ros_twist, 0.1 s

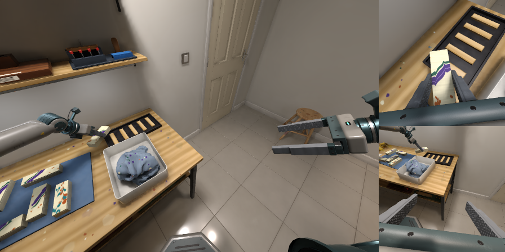R 394 -345 348, 47 63 -62, 74 -67 -12, 128. L 713 494 107, 52 -9 -85, -17 -99 0, 49. Base. Camera 136 -8 675, 73 -7 -68, -10 -100 0

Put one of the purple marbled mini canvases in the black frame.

right_twist: {linear: {x: 0.000, y: 0.000, z: 0.000}, angular: {x: 0.00, y: 0.00, z: 0.00}}
right_gripper: {position: 0.128}
left_twist: {linear: {x: 0.159, y: -0.169, z: -0.012}, angular: {x: -0.03, y: -0.01, z: 1.14}}
left_gripper: {position: 0.037}
cmd_vel: {linear: {x: 0.000, y: 0.000}, angular: {z: 0.00}}
